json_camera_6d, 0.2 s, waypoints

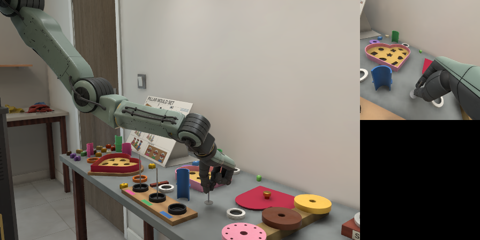R 94 210 1045, -13 91 40, 80 -14 58, 0, tips 19 44 149, 22 63 151, 8 53 86, -13 49 76. Base. Camera 1262, -1 -98 -17
{"arm": {"position": [0.094, 0.210, 1.045], "rotation": [-0.587, -0.392, 0.708, 0.799, -0.142, 0.584], "gripper": 0.000, "thumb": [0.019, 0.044, 0.149], "index": [0.022, 0.063, 0.151], "middle": [0.008, 0.053, 0.086], "ring": [-0.013, 0.049, 0.076]}, "base": [0.000, 0.000, 0.000]}

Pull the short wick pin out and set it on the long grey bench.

{"arm": {"position": [0.094, 0.219, 1.048], "rotation": [-0.583, -0.395, 0.710, 0.800, -0.124, 0.588], "gripper": 0.000, "thumb": [0.019, 0.047, 0.148], "index": [0.022, 0.061, 0.150], "middle": [0.008, 0.053, 0.085], "ring": [-0.013, 0.049, 0.076]}, "base": [0.000, 0.000, 0.000]}
